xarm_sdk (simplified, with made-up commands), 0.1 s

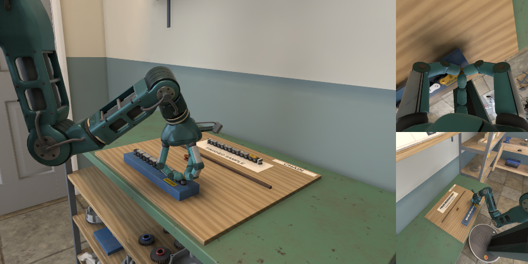R 358 -163 57, 0 -19 -98, -86 -50 9, 10, tips 0 -13 135, 11 7 135, -12 7 136. Base. Camera -4 -648 368, 60 74 -30, 78 -62 3
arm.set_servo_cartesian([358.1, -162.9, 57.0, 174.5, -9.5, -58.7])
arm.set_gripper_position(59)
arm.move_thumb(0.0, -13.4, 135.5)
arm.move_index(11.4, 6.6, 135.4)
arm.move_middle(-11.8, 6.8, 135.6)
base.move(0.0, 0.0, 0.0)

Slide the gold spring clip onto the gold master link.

arm.set_servo_cartesian([358.1, -159.4, 57.1, 174.5, -9.5, -58.7])
arm.set_gripper_position(0)
arm.move_thumb(0.0, -11.8, 134.5)
arm.move_index(8.4, 4.6, 133.2)
arm.move_middle(-9.3, 4.6, 133.8)
base.move(-0.1, 0.0, 0.0)
